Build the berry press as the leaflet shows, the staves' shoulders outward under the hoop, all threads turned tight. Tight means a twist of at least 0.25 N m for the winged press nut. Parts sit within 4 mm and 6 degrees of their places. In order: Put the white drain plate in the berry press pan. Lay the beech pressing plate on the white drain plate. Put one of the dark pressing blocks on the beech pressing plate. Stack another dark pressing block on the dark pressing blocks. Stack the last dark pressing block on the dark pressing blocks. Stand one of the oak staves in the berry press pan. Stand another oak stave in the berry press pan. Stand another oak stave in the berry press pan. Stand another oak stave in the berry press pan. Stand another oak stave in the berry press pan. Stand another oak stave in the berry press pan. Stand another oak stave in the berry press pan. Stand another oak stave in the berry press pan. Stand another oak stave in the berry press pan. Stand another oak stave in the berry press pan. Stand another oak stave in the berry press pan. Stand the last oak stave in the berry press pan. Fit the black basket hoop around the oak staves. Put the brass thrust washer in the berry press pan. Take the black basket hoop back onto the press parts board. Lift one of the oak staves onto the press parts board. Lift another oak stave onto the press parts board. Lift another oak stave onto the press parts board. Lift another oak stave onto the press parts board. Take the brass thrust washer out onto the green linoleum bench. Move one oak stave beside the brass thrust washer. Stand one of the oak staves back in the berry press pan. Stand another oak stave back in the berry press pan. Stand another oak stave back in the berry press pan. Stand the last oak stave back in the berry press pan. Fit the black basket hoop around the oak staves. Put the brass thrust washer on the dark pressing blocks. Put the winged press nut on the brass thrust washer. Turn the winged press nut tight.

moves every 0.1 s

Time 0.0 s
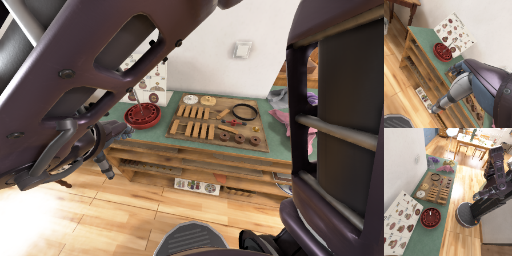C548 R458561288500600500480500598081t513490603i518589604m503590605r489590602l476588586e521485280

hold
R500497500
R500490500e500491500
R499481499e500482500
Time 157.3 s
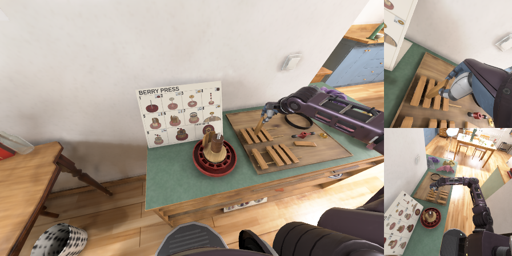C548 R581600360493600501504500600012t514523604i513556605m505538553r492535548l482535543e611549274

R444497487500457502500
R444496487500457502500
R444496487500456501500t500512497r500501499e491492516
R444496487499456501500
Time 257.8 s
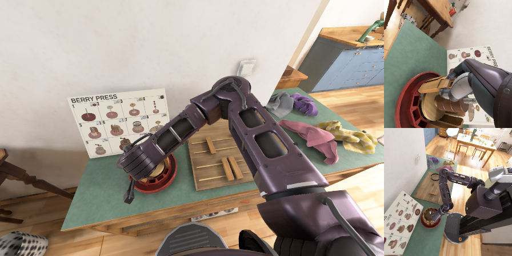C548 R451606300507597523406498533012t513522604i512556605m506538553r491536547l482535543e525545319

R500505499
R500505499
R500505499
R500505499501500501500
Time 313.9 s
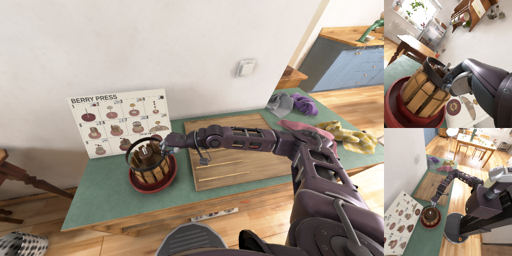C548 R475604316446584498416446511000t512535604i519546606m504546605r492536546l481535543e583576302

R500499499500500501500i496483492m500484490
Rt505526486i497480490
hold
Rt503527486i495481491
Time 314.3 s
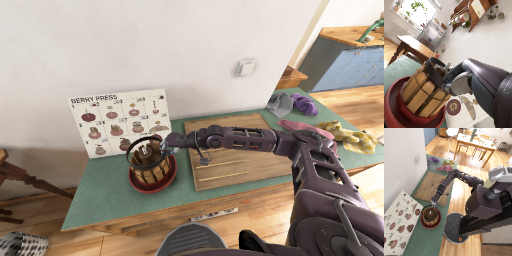C548 R476604316445584498417446511000t514535604i520545606m505545605r492536546l481535543e584576302

hold
hold
R498499498i495483493
hold
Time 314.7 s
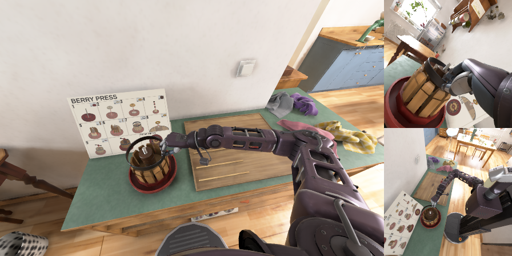C548 R475604315445584498417446511000t514534604i522545606m505545605r492536546l481535543e583576302

hold
Rt503528485i494486494
hold
hold
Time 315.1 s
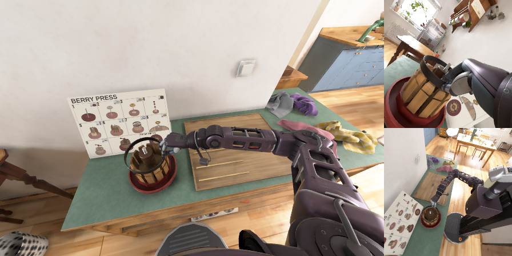C548 R475604315445584498417446511000t512533604i523543606m506545605r492536546l481535543e583576302

R499500500500500499500
R499501501499500497500t505529484i494488494m498483489
R499502501499500495500
R499502501499500494500
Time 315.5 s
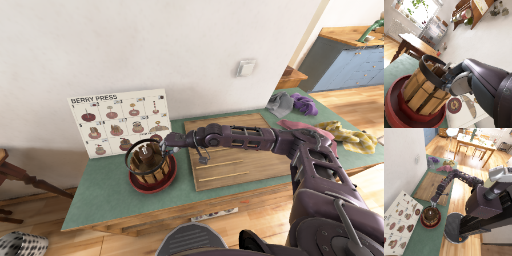C548 R475605316450586497414450511000t512534604i523542605m506546605r492536546l481535543e583575303

R499503501499500495500
R499504500t506529485i493489495
R499505499
R499506498t507528485i494487494
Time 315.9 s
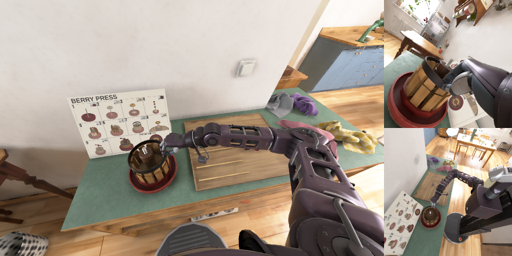C548 R475607316453588496412453512000t512534604i519545606m505545605r492536546l481535543e581575304

R499506498500498500500i497483491
R499506499500495500500
R499506500500492500500t505528485i494486493
R499505501501491501500i496484493e496499503
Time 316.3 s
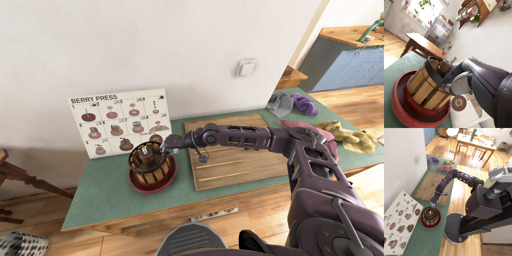C548 R475609316453588493412454505000t513534604i518545606m505545605r492536546l481535543e580575305

R500504500501493501500i497482492e497500502
R499499499500502500500e501501499
hold
hold
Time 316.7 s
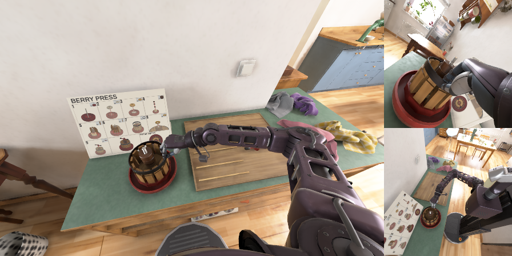C548 R475609316453588493411454505000t514534604i519545606m505544605r492536546l481535543e580575305

hold
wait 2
Rt502519491i498489495m499489493
Rt500505499i500497499m500497499
Rt500499500i500502500m501501500
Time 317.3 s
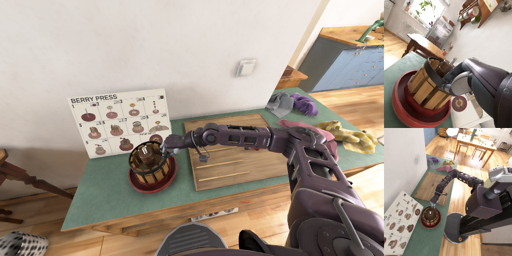C548 R475609316453588493411454505000t513533604i520544606m504545605r492536546l481535543e580575305

Rt501497500i499503500m501504500
R499500499t501495500i499508500m500507500r500500501l500500501
Rt500494500i499508500m500508500r500498503l500499503
Rt499496500i500505500m500508501r500499504l501498503
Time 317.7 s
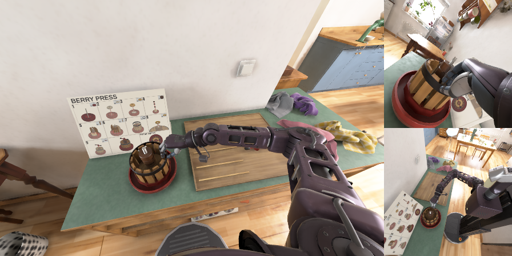C548 R475609316453588493412453505010t514527605i519552606m505549604r492535548l481534544e580575305

Rt499499500i500501499m500507501r500498504l500499503
R498499499m500506502r500499505l500500502
R498494499l500500501
R498487499m500505502r500500503l501499504
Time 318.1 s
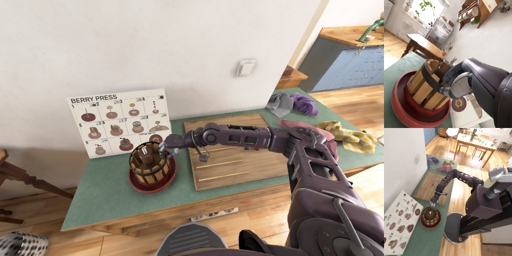C548 R475608316453588493412453506015t513526605i519553605m505554605r492533553l481533547e580575305

R499476499m500500501l501500501
R500469500m500497500l500500501
R500470499i501499500m500496499r500500501l500500501
R499478499
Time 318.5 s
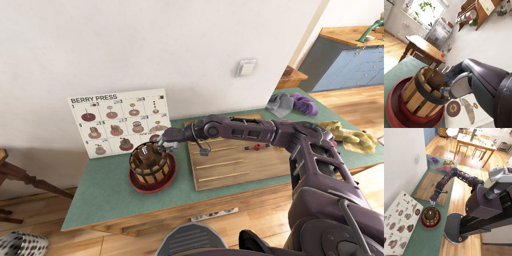C548 R476599316453588493412453506014t513526605i520553605m505553606r492533555l482533549e581570306

R499488499
hold
hold
R499500499
hold
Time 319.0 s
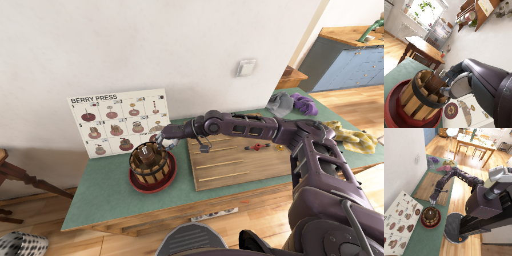C548 R476595316453588493412453506013t513526605i520552605m505552605r492533556l482533550e581569306

R498502503501500500500
R496506509
R493512520503500501500
R490518530504500502500
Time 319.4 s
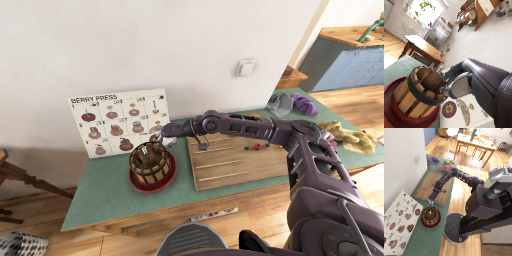C548 R474599322452588495412452504013t513526605i520552605m505552605r492533556l482533550e579570307

R489522536505500502500
R489523538505501502500
R490519532504501501500
R493514523503501501500
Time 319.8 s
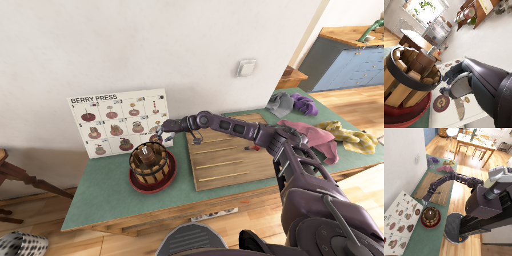C548 R470607335450587499413450502013t513526605i520552605m505552605r492533556l482533550e572578308

R496508513
R498503505
R499500500501500500500
Re501496501
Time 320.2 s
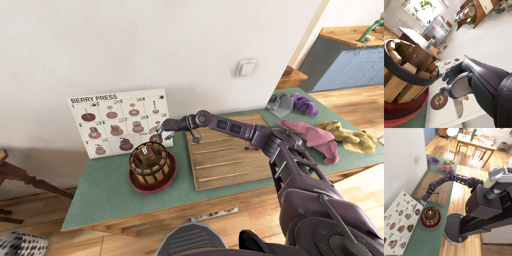C548 R469608338450586501414450501013t513526605i520552605m505552605r492533556l482533550e570581308

hold
hold
hold
R499503499
R499508499
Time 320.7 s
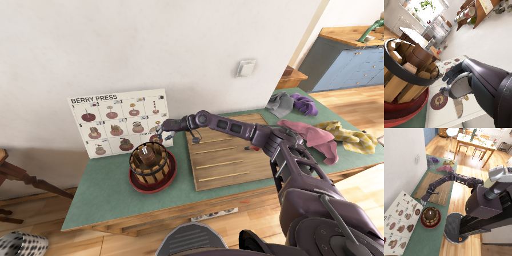C548 R469609338450586501414450501013t513526605i520552605m505552605r492533556l482533550e570580308

R499513498
R499514497
R499510496
R498505495
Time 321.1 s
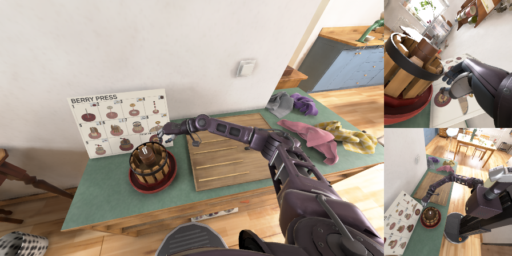C548 R469613337450586501414450501013t513526605i520552605m505552605r492533556l482533550e569583307

R497501495
R497500495
R498499495
R498500496
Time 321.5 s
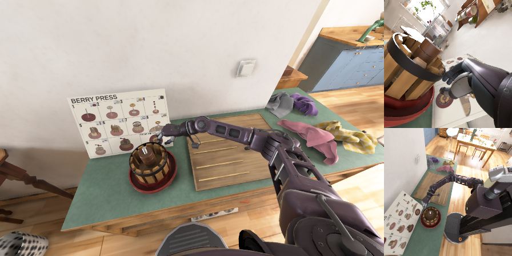C548 R469614336450586501414450501013t513526605i520551605m505552605r492533556l482533550e569583307

Ri500501501
hold
R500498500
R501495502
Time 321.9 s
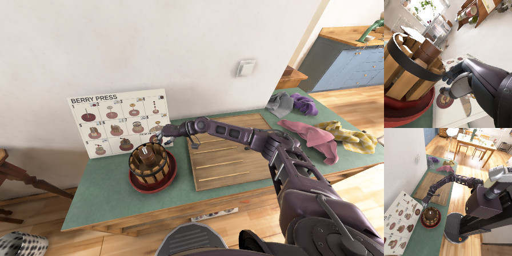C548 R468614335450586501414450501013t513526605i520552606m505552605r492533556l482533550e569583307

R502487504
R502480505
R501478503i500500499
R500482502
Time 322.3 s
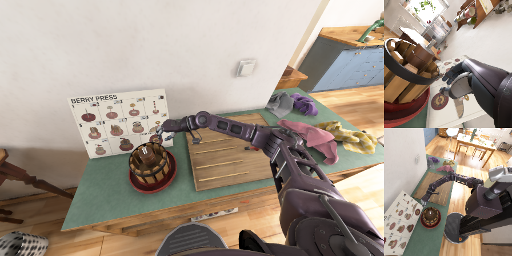C548 R469609337450586501414450501013t513526605i520552606m505552605r492533556l482533550e570580308

R500490500
hold
hold
hold
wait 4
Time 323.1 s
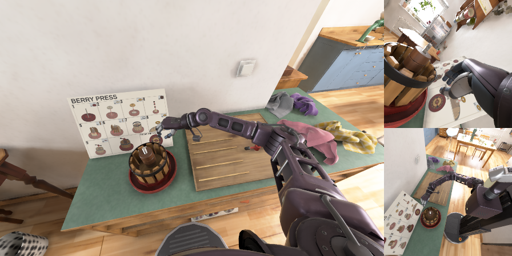C548 R470605337450586501414450501013t513526605i520552605m505552605r492533556l482533550e570579309

R507501499500502499500t500488499i500512500m500512500
R518502500500505498500t500483499i500517500m500517500
R535505501500509496500t500485500m500515500e531487488
R548506501500513495500e541481482
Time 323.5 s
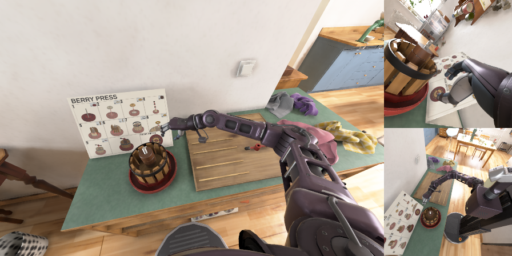C548 R479607338453588505412453509045t513511604i520568605m505568605r492533556l482533550e576576306

R560508501499516493500
R568509501498519493500
R573511502497520492500
R573511502497520492500
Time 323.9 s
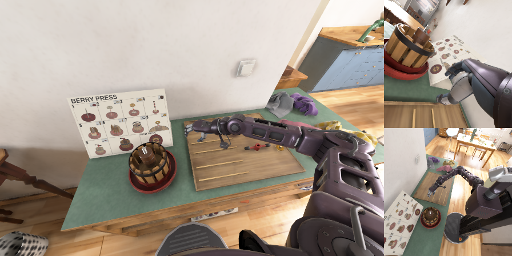C548 R505610340464592513413461532048t513509605i520569605m505570605r492533556l482533550e595569295

R573511502497520492500
R573510503497520493500
R573511503496520493500
R573511504495520493500
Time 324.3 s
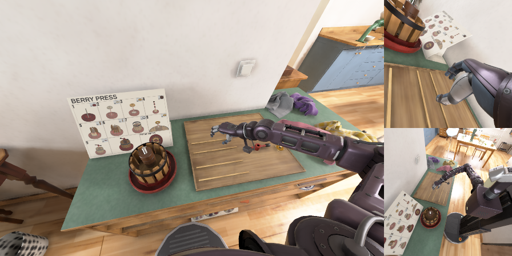C548 R534615342476596517422471556048t513509605i520569605m505570605r492533556l482533550e607562279

R573511504495520493500
R573510504495520494500
R574510504494520494500
R573511504494520495500
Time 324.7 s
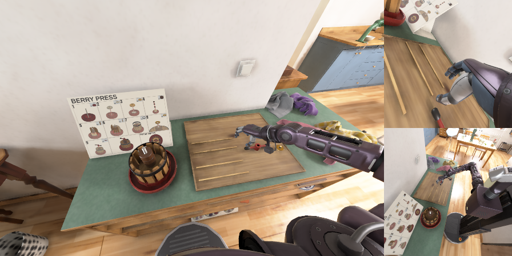C548 R563619343488598514438481576048t513509605i520569605m505570605r492533556l482533550e613556268

R573511505494520495500
R573511505494521495500
R574510505493521496500
R573510504493520496500
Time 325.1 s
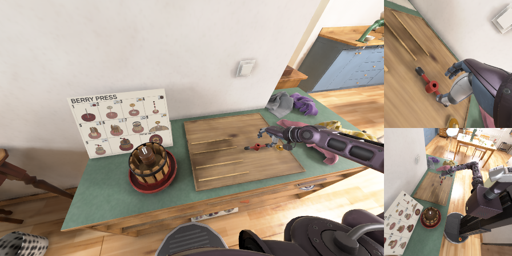C548 R592624345496600508461491592048t513509605i520569605m505570605r492533556l482533550e615553263

R567510504493518497500
R559509504494516497500
R544506503496512498500
R528504502497508498500
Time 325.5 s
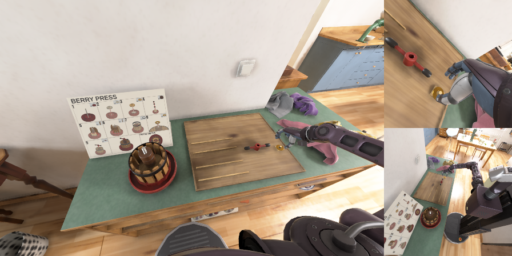C548 R614627346499600501479499598048t513509605i520569605m505570605r492533556l482533550e614554264

R513502501
R504501501499502499500
hold
hold
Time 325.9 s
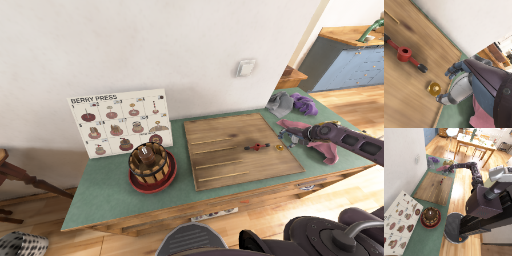C548 R616627347500600500482500598048t513509605i520569605m505570605r492533556l482533550e614555265

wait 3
R498499500
hold
R498498500
hold
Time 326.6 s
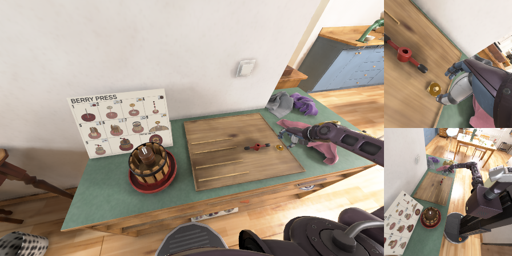C548 R616627347500600500482500598048t513509605i520569605m505570605r492533556l482533550e614555265

hold
hold
R498507500
R498515499501500500500
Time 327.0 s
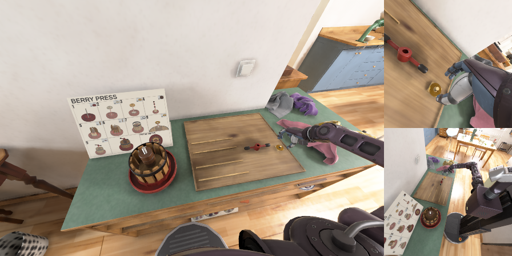C548 R616629347500600500482500598048t513509605i520569605m505570605r492533556l482533550e614555265

R498524499
R499526499
R499523499
R499515499500500500500
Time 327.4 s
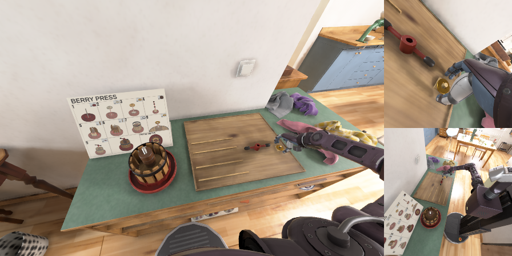C548 R616638347500600500482500598048t513509605i520569605m505570605r492533556l482533550e613559268

hold
R499501500
hold
Rt500506500i500495500m500495500
hold
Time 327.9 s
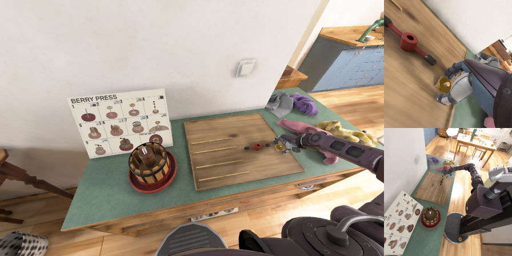C548 R616639347500600500482500598046t513509605i520568605m505569605r492533556l482533550e612560269

Ri500495500m500495500
Rt500505500i500495500m500495500
Rm500495500
Rt500505500i500496500m500495500
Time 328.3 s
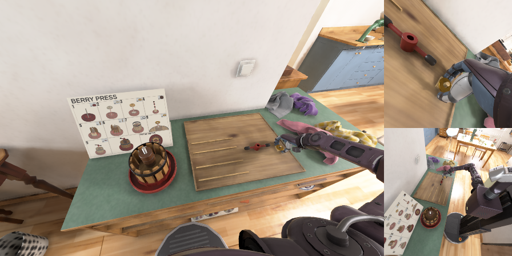C548 R616639347500600500482500598035t513514605i520562605m505563605r492533556l482533550e612560269

Rt500505500i500496500m500495500
Rt500505500i500496500m500495500
Rt500502499i499500500m500499499
Rt500507499i499499500m500498499r500501499l500500499
Rt501509498i499498499m500497498r500500497l501500498
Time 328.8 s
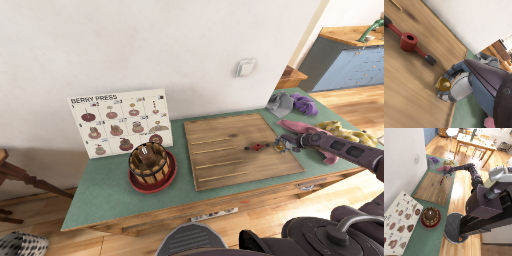C548 R616639347500600500482500598031t513516605i520560605m505560605r492534555l482533549e612560269

Ri500497499m500496499
R498499500i500496499l501500498
R498496500t500508499m500495499r500500498l500500498
R499491500r500500498l500500498
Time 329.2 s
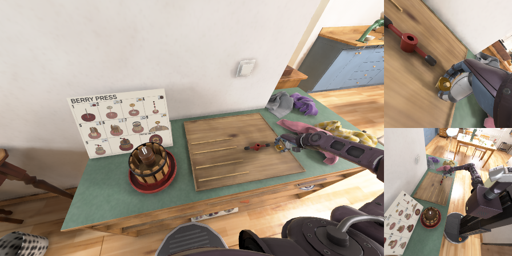C548 R616638347500600500482500598029t513517604i520559605m505559605r492533552l483533547e612559269

R499484500
R499478499t500506499i500498500m500497499r500501498l500501499
R498473499
R499473500
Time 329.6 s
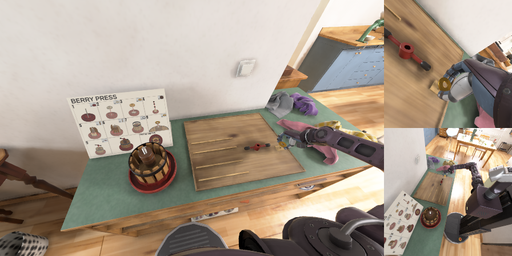C548 R616630347500600501482500598030t513517605i520560605m505559605r492534550l482534545e613556266

R498478500r499501500
R499486500
R499493500
hold
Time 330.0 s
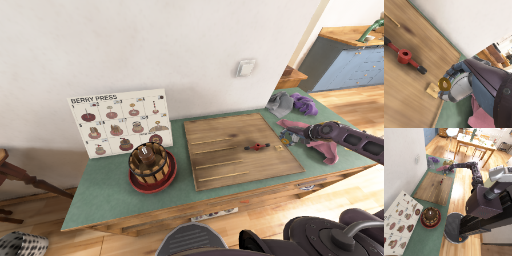C548 R616625347500600500482500598030t513517605i520560605m505559605r491535550l482534545e614554264

hold
R491498499500499500500
R482496499
R468492498500497500500
R456489497500496501500
